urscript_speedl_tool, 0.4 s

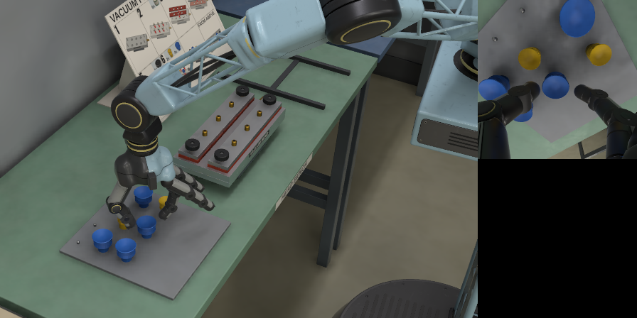R -134 1086 1179, 2 100 1, 93 -3 37, 48, tips 0 -37 176, 30 124 157, 0 35 178, -30 125 157. Base. Camera 1144, 3 62 78, 100 -5 0

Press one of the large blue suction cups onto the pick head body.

speedl(in_tool([0.001, -0.001, 0.056, 0.00, 0.00, 0.00]), a=5)
rq_move(174)
set_thumb([0.000, 0.000, 0.000])
set_index([0.000, 0.000, 0.000])
set_middle([0.000, 0.000, 0.000])
set_ring([0.000, 0.000, 0.000])
set_base([0.000, 0.000, 0.000])
